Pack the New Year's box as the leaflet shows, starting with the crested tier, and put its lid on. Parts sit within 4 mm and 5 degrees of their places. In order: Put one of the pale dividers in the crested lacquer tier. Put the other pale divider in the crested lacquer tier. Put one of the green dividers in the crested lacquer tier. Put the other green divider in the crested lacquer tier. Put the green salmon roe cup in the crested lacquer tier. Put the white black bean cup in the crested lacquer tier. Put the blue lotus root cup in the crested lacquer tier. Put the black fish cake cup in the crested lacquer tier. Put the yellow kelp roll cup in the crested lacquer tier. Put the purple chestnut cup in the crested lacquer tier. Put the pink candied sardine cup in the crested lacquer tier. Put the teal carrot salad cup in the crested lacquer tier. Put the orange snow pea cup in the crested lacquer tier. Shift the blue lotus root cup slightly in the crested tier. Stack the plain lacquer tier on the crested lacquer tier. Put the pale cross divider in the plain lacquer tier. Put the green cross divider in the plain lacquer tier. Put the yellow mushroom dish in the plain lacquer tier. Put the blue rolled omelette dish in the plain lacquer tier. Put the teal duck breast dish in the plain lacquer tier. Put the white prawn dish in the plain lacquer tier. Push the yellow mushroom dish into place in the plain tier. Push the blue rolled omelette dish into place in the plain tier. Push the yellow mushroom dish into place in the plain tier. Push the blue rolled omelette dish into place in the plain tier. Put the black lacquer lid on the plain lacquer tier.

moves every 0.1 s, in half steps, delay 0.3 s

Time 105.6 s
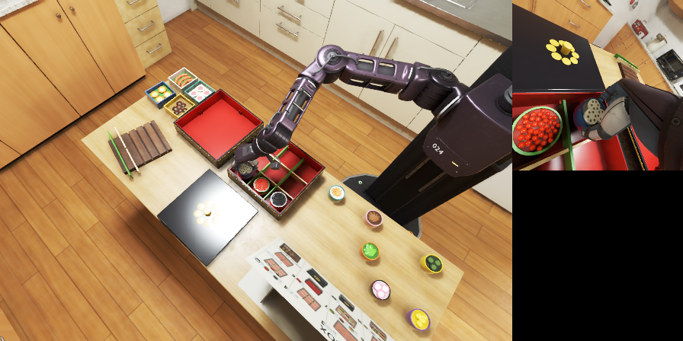C563 R494706355500600501400500495033t512508604i513568605m505538553r492535547l482535543e556642409

hold
hold
R503492495
R505488495
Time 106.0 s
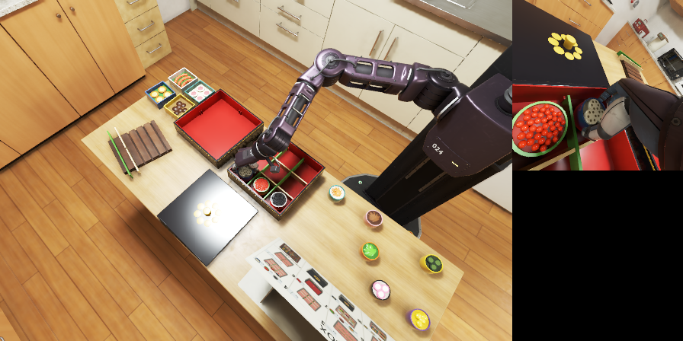C563 R494709356500600501400500495033t512508604i513568605m505538553r492535547l482535543e556643409

R505494495
R505504497
R504506497
hold
